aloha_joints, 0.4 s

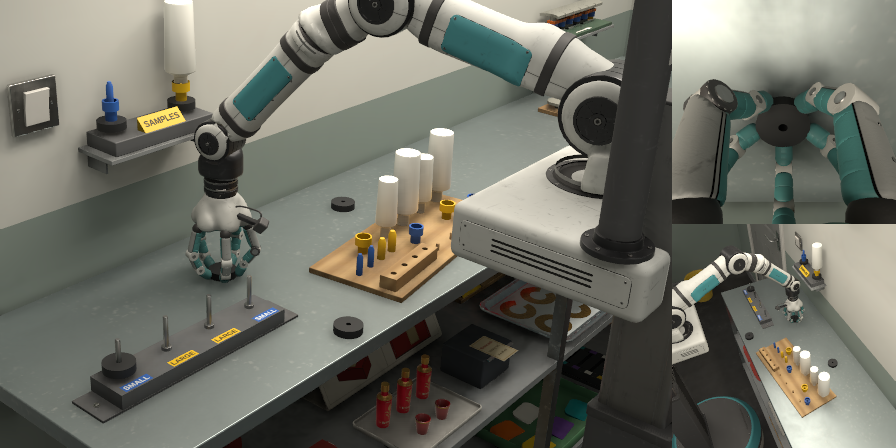R joints -13 66 72 0 42 -23, 682 148 17, 0 0 -100, 81 59 0, 42, tips 0 -30 146, 27 -9 146, 17 23 146, -17 23 146, -29 -10 146. Torso joints 820. Base. Camera -490 1265 865, 57 -70 -42, -76 -64 4
[-0.232, 1.149, 1.263, -0.001, 0.726, -0.399, 0.27, 0.000, -0.030, 0.146, 0.027, -0.009, 0.146, 0.017, 0.023, 0.146, -0.017, 0.023, 0.146, -0.029, -0.010, 0.146, 0.820, 0.000, 0.000, 0.000]

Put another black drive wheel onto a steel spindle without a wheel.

[-0.290, 1.027, 1.363, -0.002, 0.748, -0.341, 0.17, 0.000, -0.009, 0.136, 0.000, 0.000, 0.130, -0.001, -0.001, 0.129, 0.000, -0.001, 0.129, -0.001, 0.001, 0.131, 0.820, 0.000, 0.000, 0.000]
